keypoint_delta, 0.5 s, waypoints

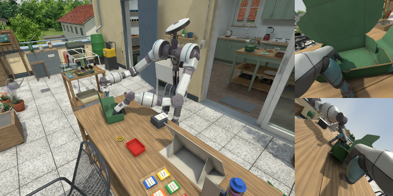R -484 878 1531, 1 90 -43, 39 -40 -83, 10, tips 22 36 152, 24 79 154, 8 54 92. L -315 917 1298, -16 96 25, 79 -3 62, 85, tips 21 13 152, 22 -131 152, 9 -55 93. Base. Camera 934, -1 49 87, 100 2 0

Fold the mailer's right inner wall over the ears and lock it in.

R512488470503500499506495492t500498500i500503500m500500500 L495519500505493500528507521t500500500i500509502m500500500 B500500500
